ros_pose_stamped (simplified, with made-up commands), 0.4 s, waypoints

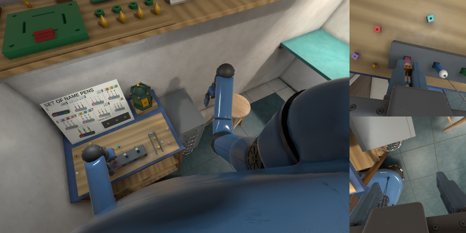R 485 -415 225, 0 0 -100, 0 -100 0, 94. L 404 228 117, 17 2 -98, 13 -99 0, 14. Base. Camera 93 -24 927, 47 -18 -87, -35 -94 0
right_pose: {position: {x: 0.4849, y: -0.4150, z: 0.2255}, orientation: {x: -1.000, y: 0.000, z: 0.000, w: 0.000}}
right_gripper: {position: 0.0940}
left_pose: {position: {x: 0.4037, y: 0.2278, z: 0.1170}, orientation: {x: -0.994, y: -0.063, z: -0.087, w: 0.005}}
left_gripper: {position: 0.0136}
base: {forward: 0.0000, left: 0.0000, turn_left: 0.000}

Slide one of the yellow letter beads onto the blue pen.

right_pose: {position: {x: 0.4851, y: -0.4151, z: 0.2250}, orientation: {x: -1.000, y: 0.000, z: 0.000, w: 0.000}}
left_pose: {position: {x: 0.4082, y: 0.2283, z: 0.1170}, orientation: {x: -0.994, y: -0.063, z: -0.088, w: 0.005}}
left_gripper: {position: 0.0277}
base: {forward: 0.0000, left: 0.0001, turn_left: 0.000}
